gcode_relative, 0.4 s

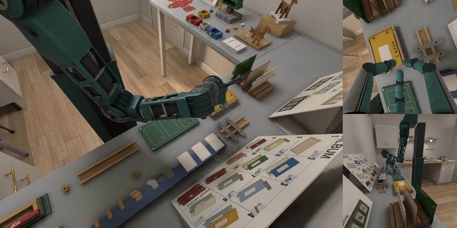R 197 429 103, -16 47 -87, 75 -52 -42, 21, tips 0 -18 152, 16 9 153, -16 9 152. Base. Camera 507 119 607, -53 21 -82, 37 93 -1

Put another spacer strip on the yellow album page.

G91 G1 X0.3 Y9.5 Z0.1 A-4.2 B-0.4 C-6.2 S20.8
